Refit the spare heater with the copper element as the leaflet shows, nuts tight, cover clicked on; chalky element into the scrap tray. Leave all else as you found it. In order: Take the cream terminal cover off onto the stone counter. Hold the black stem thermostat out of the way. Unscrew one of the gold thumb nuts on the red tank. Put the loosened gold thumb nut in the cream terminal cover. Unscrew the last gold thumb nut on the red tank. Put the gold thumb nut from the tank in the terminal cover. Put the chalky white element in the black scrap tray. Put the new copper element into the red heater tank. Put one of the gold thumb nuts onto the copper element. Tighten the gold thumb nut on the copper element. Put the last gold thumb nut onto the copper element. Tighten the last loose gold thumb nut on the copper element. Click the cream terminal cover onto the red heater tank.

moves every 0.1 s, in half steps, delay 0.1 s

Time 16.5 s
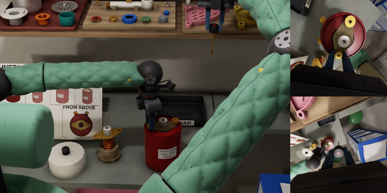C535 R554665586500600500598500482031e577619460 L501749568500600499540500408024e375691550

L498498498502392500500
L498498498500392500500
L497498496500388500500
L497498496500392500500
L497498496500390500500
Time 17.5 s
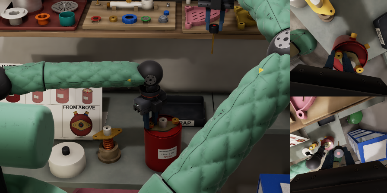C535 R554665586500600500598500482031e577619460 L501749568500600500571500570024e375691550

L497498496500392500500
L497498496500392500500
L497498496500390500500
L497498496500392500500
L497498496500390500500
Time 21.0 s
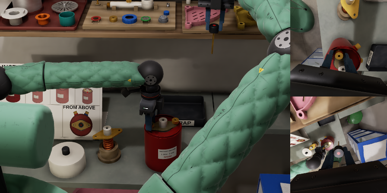C535 R554665586500600500598500482031e577619460 L501749567500600500538500593034e376690550

L498498498500610500500
L498498498500610500500
L498498498500610500500
L498496498500610500500
L498496498500610500500
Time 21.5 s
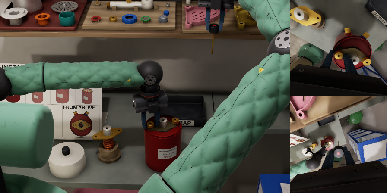C535 R554665586500600500598500482031e577619460 L501750568500600500599500516034e375691550

L498496498500608500500
L498498498500610500500
L498498498500602500466
L498498498500562500500
L498496498500524500500
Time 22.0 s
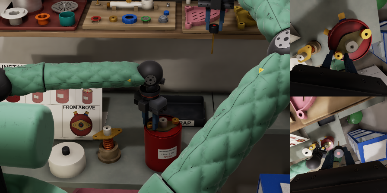C535 R554665586500600500598500482031e577619460 L501749568500600500570500429026e375692550

hold
hold
hold
L498496498500454500500
L497496496500410500500
L497496496500394500500e510500499
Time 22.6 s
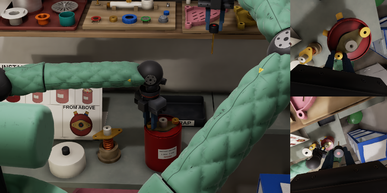C535 R554665587500600500598500482031e577619460 L501749568500600500576500435024e375692550

L497496496500390500500
L497496496500390500500
L497496496500392500500
L497496496500390500500
L497496496500388500500
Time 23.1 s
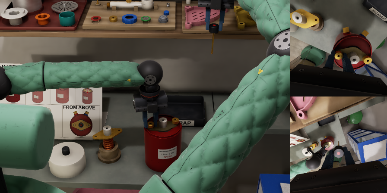C535 R554665587500600500598500482031e577620460 L501749568500600500596500529024e375690550

L497496496500390500500
L497496496500390500500
L497496496500394500500
L497496496500392500500
L499496496500392500500
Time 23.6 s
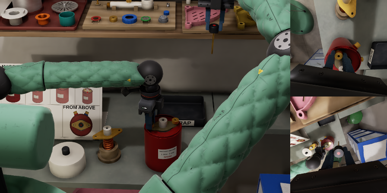C535 R554665587500600500598500482031e577620460 L501749568500600500524500597024e375690550

L499496496500392500500
L499496496500392500500
L499496496500390500500
L499496496500390500500
L499496496500390500500
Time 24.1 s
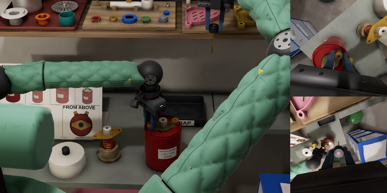C535 R554665587500600500598500482031e577620460 L501749568500600500430500572024e375690550

L499496496500392500500
L499496496500390500500
L500496498500388500500
L500496498500392500500
L498496498500394500500
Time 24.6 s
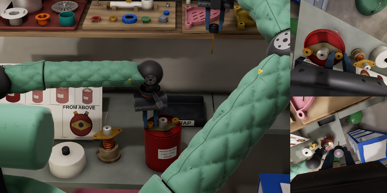C535 R554665587500600500598500482031e577620460 L501749568500600500403500477024e376689550

L498496498500392500500
L498496498500388500500e512500500
Re491504524 L498496498500392500510
L498496498500450500500
L500496498500536500500
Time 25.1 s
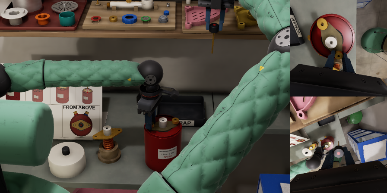C535 R554665586500600500598500482031e577619460 L501749568500600500473500404032e376689550

L500494498500590500500
L497498496500608500500
L496498499500610500500
L496496499500610500500
L498496498500610500500e510506499
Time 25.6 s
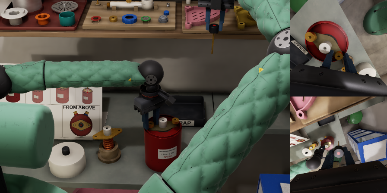C535 R554665586500600500598500482031e577619460 L501749568500600500415500448034e376689550

L499496496500610498500
L497496496500608500500
L498496498500608500500
L498498498500608500500
L498498498500610500500
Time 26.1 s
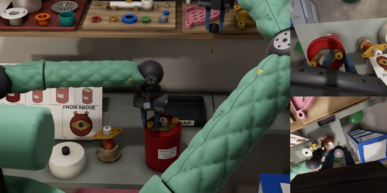C535 R554665587500600500598500482031e576619460 L501749567500600500411500545034e376689550

L497496496500610498500
L498496498500608498500
L496496499500608500500
L498496498500610500500
L498496498500610500500e512504500
